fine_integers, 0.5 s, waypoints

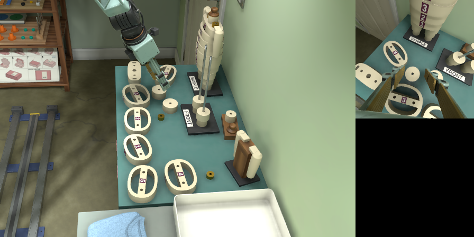R 1001 72 86, 41 -13 -90, -28 -96 1, 72. Base. Camera 86 -809 1010, 57 48 -66, 68 -73 7
100126,7202,8559,29689,-4178,6637,7242,0,0,0

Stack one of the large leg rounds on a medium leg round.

100080,7806,3368,29763,-4208,6641,7242,4,-6,1
